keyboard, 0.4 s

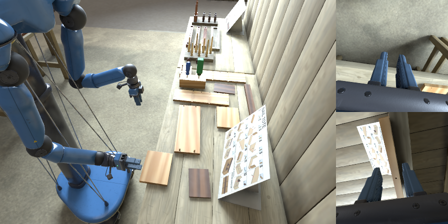R -158 981 621, 98 -1 -19, 2 100 1, 40. L -181 873 993, 12 99 0, 17 -2 99, 20. Base. Camera 993, 0 69 72, 100 1 0

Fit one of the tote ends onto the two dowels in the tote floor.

R> f3 w2
